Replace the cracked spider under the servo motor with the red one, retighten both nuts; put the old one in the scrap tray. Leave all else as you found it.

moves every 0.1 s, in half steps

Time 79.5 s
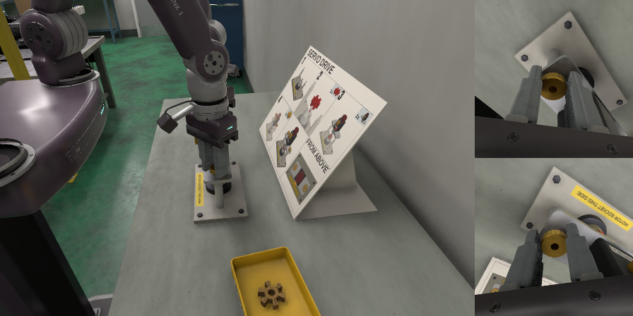C533 R485592381500600500426500568029e452476363 L483592418500600500574500433028e447475424

R500502498500458500509 L496500500500458500509
R502500496500406500500 L494500502500406498500
R502496496500382500500 L492498502502382498500
R502496498500376500500 L490498500502378500500
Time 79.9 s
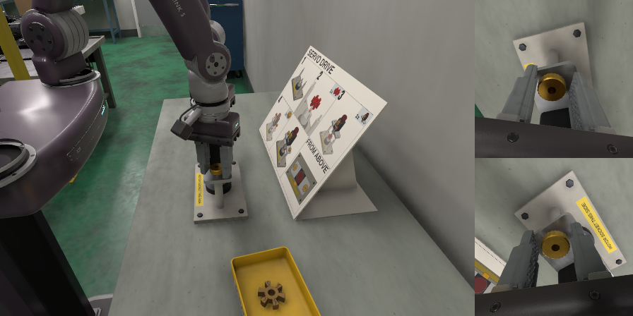C533 R486592380500600500403500523038e452476363 L483593419500600500597500477037e447475424

R504498500500378500500 L490496498500378500500
R506500500500378500500 L492498498500378500500
R506498502502380500500 L494498498500378500500
R502498504502396500462 L494498496500396500462
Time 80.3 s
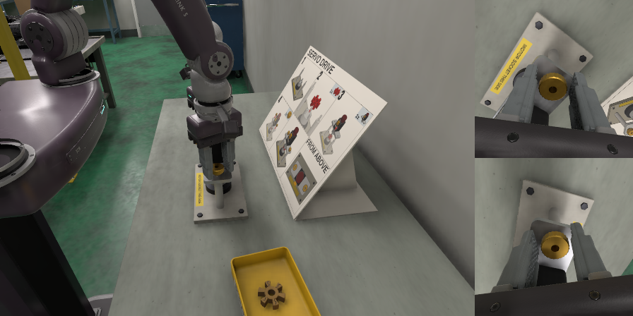C533 R487592381500600500421500439038e453476363 L481593418500600500579500561037e446474424

R498498500500478500500 L498498498500478500500
R496500498500566498500 L500500502500566500500
R492500496500612498500 L502500504500612500500
R492500498498622500500 L504500502500622500500
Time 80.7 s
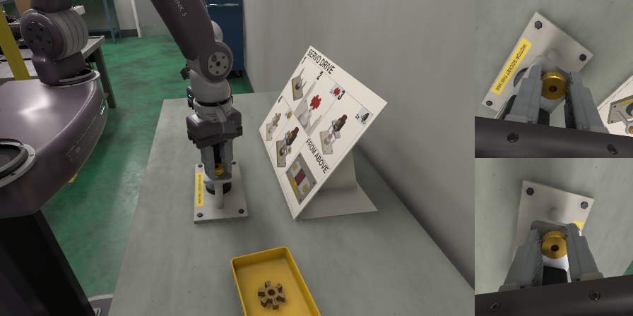C533 R487592380500600500409500460029e453476363 L482593419500600500591500540028e446475424

R492500500498622500500 L504500502500622500500
R492500500500622500500 L504500500500622500500
R492500502500622500500 L504500498500622500500
R492500504500612500500 L504500498500612500500
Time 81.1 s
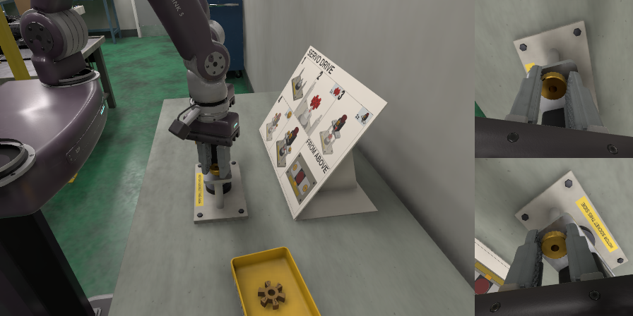C533 R485592380500600500411500546029e452476363 L483593418500600500589500454028e447475424

R496500502500572500500 L502500498500572500500
R498498502500520500515 L500500500500520500515
R500498500500456500509 L498500502500456500510
R502500498500404500500 L496500502500406500500
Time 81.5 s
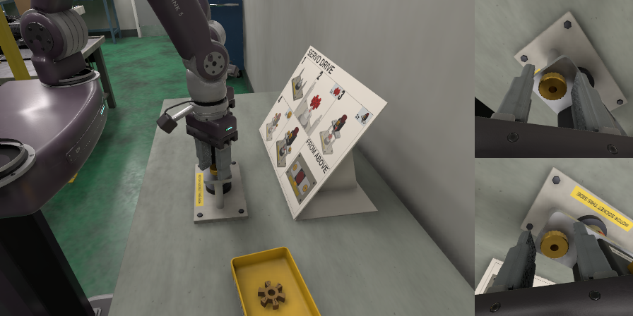C533 R485592381500600500421500562038e452476363 L483593418500600500579500438038e447475424

R504500496500382500500 L492498502500382500500
R504498496502378500500 L490498500502376500500
R506496500502378500500 L490498498502378500500
R506498502500376500500 L492498498500376500500
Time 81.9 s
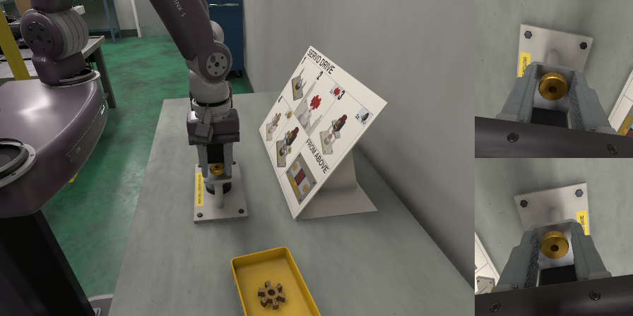C533 R486592380500600500402500479038e453476363 L482593419500600500598500521038e446475424

R504500502500376500500 L494498496500378500500
R502500502500394500462 L494498496500394500462
R498498500500478500500 L496498498500478500500
R494498498500568498500 L500500502500566500500
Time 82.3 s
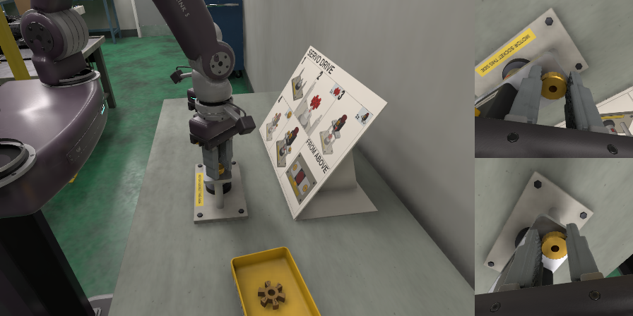C533 R487592381500600500432500427029e453476363 L481593418500600500568500573028e446475424

R492498498500614498500 L502500504500612500500
R492498498500622500500 L504500502500624500500
R492498500500624500500 L504500502500624500500
R492498500500624498500 L504500500500624500500
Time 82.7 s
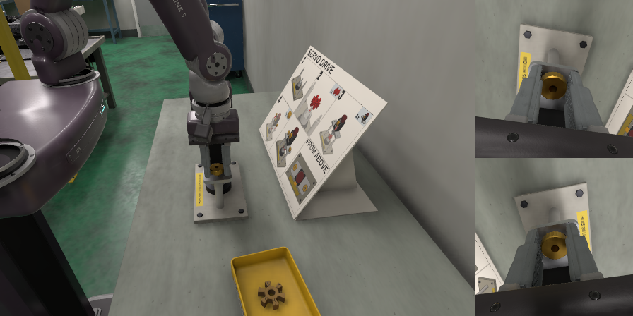C533 R486592380500600500400500503029e452476363 L482593419500600500600500497028e447475424

R492498502500622498500 L504500498500622500500
R492498504500612500500 L504500498500612500500
R496498504500572500500 L502500498500572500500
R498498502500520500514 L500498500500520500515
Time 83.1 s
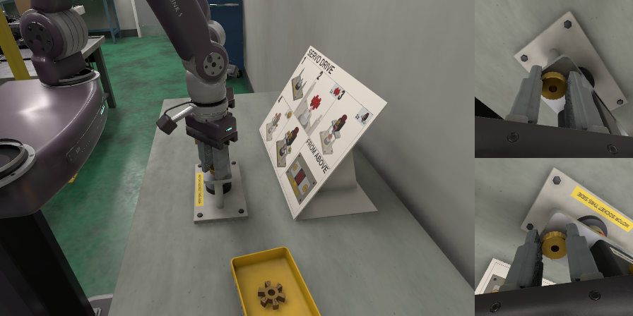C533 R485592381500600500429500570029e452476363 L483593418500600500571500430028e447475424

R500498500500456500509 L498498502500456500510
R502498498500406500500 L496498502500406500500
R504498496500382500500 L492500502500382500500
R504498496500376500500 L490500500500376500500
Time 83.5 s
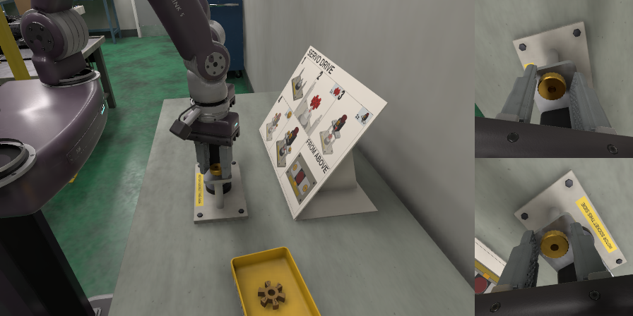C533 R486592381500600500403500524038e452476363 L483593419500600500597500476038e447475425

R504498498500376500500 L490498500500376500500
R504500502500380500500 L492498498502380500500
R504500504500378500500 L494498496502378500500
R504498504500396500462 L494498496500396500462
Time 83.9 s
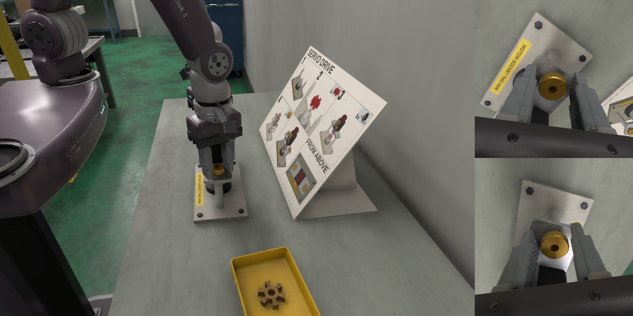C533 R487592381500600500414500448038e453477363 L481593419500600500586499552038e446475424

R500498500500476500500 L498498498500476500500
R496498496500566500500 L500498502500566500500
R494498496500612498500 L502500502498612500500
R492498496500622498500 L504500502500622500500
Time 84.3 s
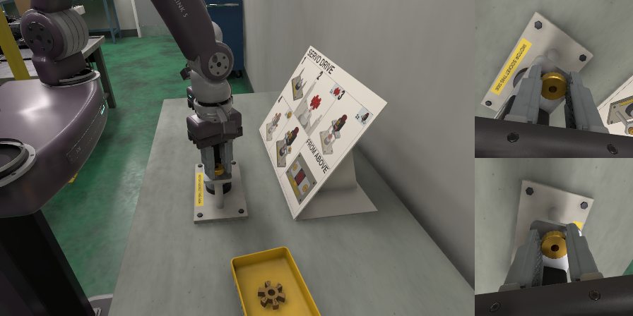C533 R487592381500600500409500459029e453476363 L482593419500600500591500541028e446475424

R492498498500624500500 L504498502500624500500
R492498500500622500500 L504498500500622500500
R492498502498622500500 L504498498500620500500
R492498502498614500500 L504498498500614500500
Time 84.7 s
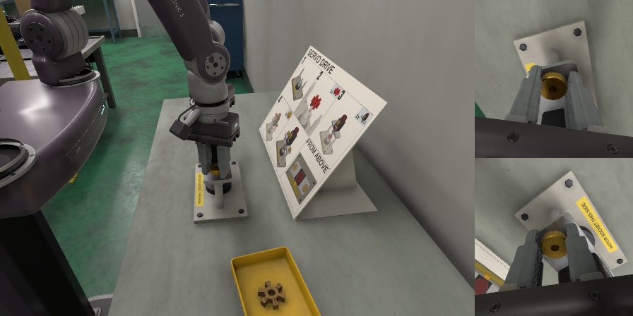C533 R485592381500600500406500535029e452476363 L483593419500600500594500465028e447475425

R494498502500572500500 L502498498500574500500
R496498500500526498500
hold
R498498500500500500500
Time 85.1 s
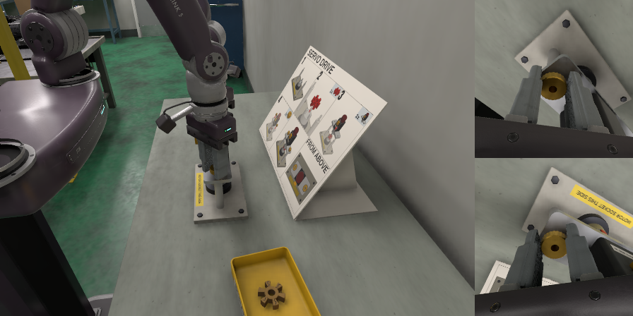C533 R485592381500600500430500572029e452476363 L483593418500600500570500428028e447475424

hold
hold
R500498498500452500515 L498498502500452500514
R502498496500402500509 L494498502502402500509
R504498496500380500500 L492500502502380500500
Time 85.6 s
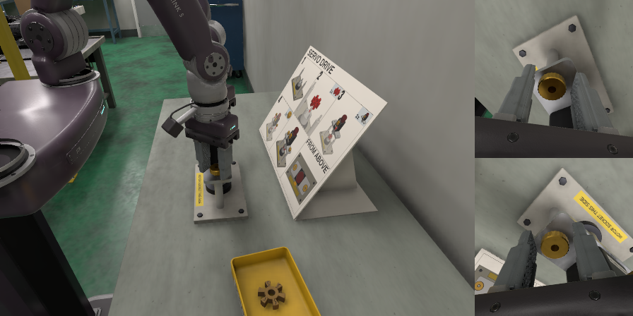C533 R485592381500600500415500553042e452476363 L483593419500600500585500447041e447475424

R504498498500380500500 L492500500500380500500
R504498500500378500500 L492498500500378500500
R504498502500378500500 L490498498500378500500
R504498502502378500500 L492498496502378500500
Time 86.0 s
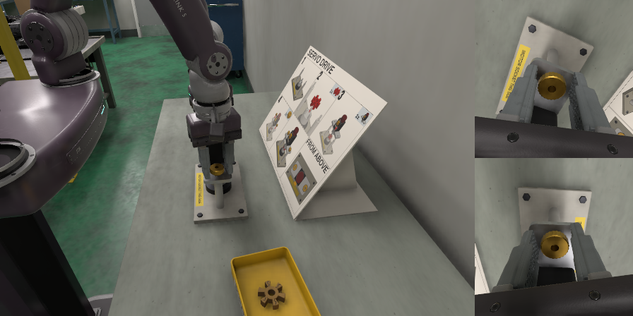C533 R486592380500600500405500468038e453476363 L482593419500600500595500532037e446475425

R504498504502396500462 L494500496502396500462
R500498500500476500500 L496500498500476500500
R496498498498566500500 L500498502498566500500
R494498496498612500500 L502498504500612502500
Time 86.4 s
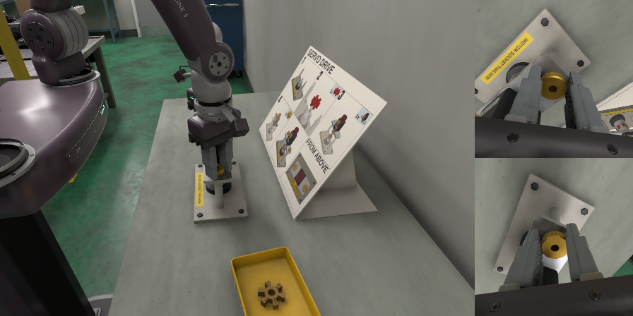C533 R487592381500600500420500440029e453476363 L481593418500600500580500560029e446475424

R492498496500624500500 L502498504500624500500
R492498498500624500500 L504498502500624500500
R492498500498622500500 L504498500500622500500
R492498502498620500500 L504498500500622500500
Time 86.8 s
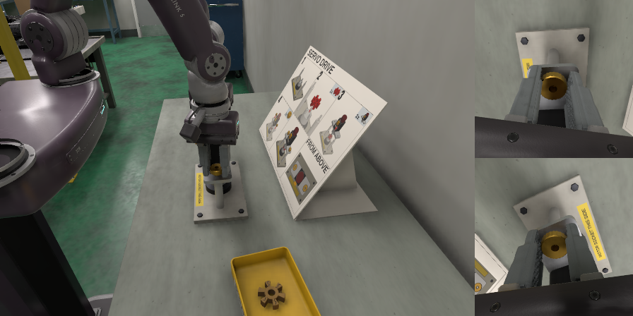C533 R486592380500600500403500526029e452476363 L482593419500600500597500474029e446475424

R494498502498612500500 L504498498500612500500
R496498502500572500500 L502498498500572500500
R498498500500522500515 L500498500500520500514
R500498498500456500509 L498498502500456500509
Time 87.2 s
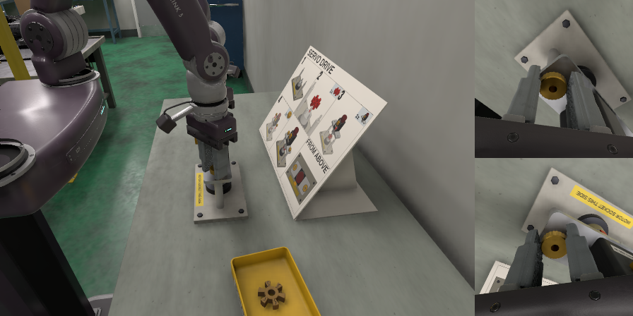C533 R485592381500600500429500571041e452476363 L483593418501600500571500429043e447476424

R502500496500406500500 L494498502500406500500
R504500496500382500500 L492498502500382500500
R504498498502376500500 L492498500500376500500
R504498500502378500500 L492500500502378500500
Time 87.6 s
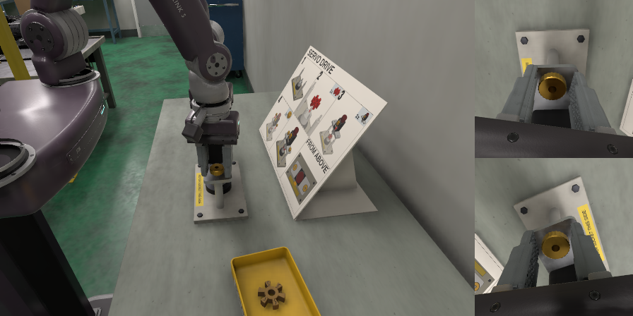C533 R486592380500600500400500501038e452476363 L482593419501600500600499499038e446475425

R504498502500378500500 L492500498502378500500
R504498504500378500500 L492498496500380500500
R502498504500394500462 L492498496500394500462
R498498500500478500500 L496498498500476500500
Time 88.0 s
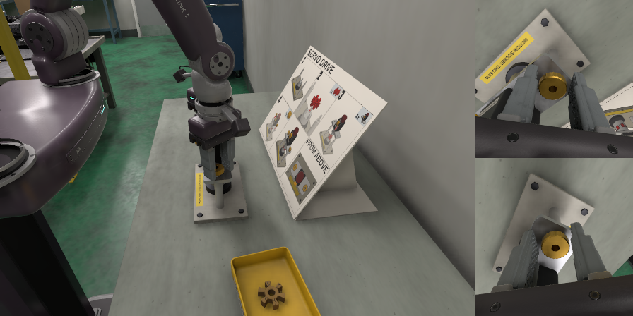C533 R487592381500600500428500431038e453477364 L481593418501600500573500568037e446475424

R496498496500566498500 L500498502500566500500
R494498496500612498500 L502498502500612502500
R492498496500622498500 L504498502500622502500
R492498498500624498500 L504498502498624500500
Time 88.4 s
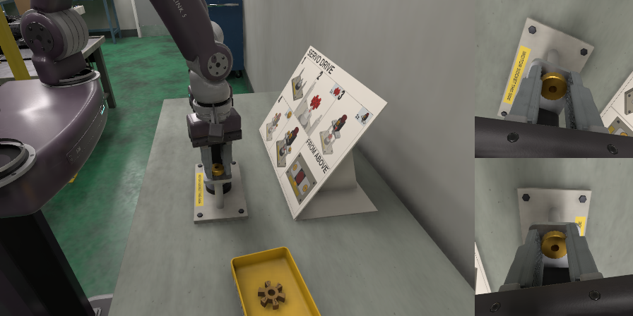C533 R486592380500600500405500470028e452476363 L482593419500600500595500530029e446475424

R492498500500624500500 L504500500498622500500
R492498502500620500500 L504498498500620500500
R494498502498612500500 L504498498500614500500
R496498502498574500500 L502498498500574500500
